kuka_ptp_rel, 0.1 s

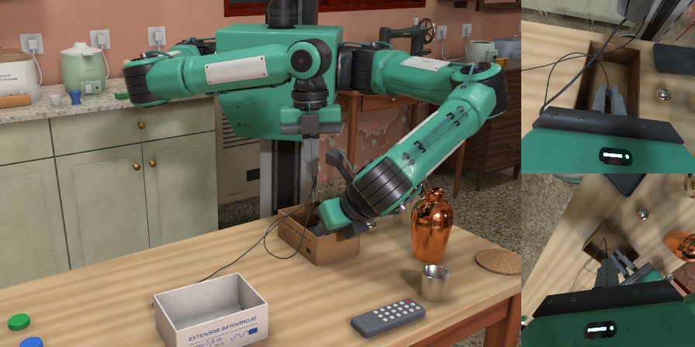R joints 93 -4 -79 76 -93 96 -107, 570 165 952, 6 7 -100, -10 99 7, 0. L joints 95 36 -111 71 143 -90 68, 610 197 843, -53 -48 -70, -67 74 0, 11. Torso joints 504. Camera 1542 287 1308, -91 -21 -35, -22 97 0

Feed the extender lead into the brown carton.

R: PTP_REL {A1 -1.65, A2 0.05, A3 -0.85, A4 0.55, A5 -1.52, A6 -1.07, A7 -0.41}
R: GRIP(0.3)
L: PTP_REL {A1 0.09, A2 0.01, A3 0.03, A4 0.00, A5 0.04, A6 -0.09, A7 0.07}
L: GRIP(7.1)
SET_torso({t1 -1.3})
